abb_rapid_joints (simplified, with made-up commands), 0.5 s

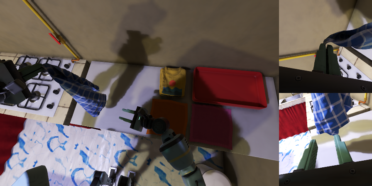R joints 105 56 -77 97 148 -44 -70, 562 -143 240, 16 95 -26, 99 -17 -1, 34. L joints 156 16 -79 73 72 -90 -35, 618 80 574, 82 0 -57, -57 0 -82, 2. Torso joints 382. Base. Camera 455 -320 898, 33 16 -93, 16 -98 -11
T_ROB_R: MoveAbsJ [104.7,56.5,-77.2,96.9,148.1,-43.9,-70.3], v10, fine, tool0;
T_ROB_R: g_MoveTo 33.7;
T_ROB_L: MoveAbsJ [156.0,16.2,-79.4,73.0,72.1,-89.8,-34.9], v10, fine, tool0;
T_ROB_L: g_MoveTo 1.8;
Set_torso [382.1];
Set_base [0.0,0.0,0.0];

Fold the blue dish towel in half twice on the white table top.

T_ROB_L: g_MoveTo 2.8;
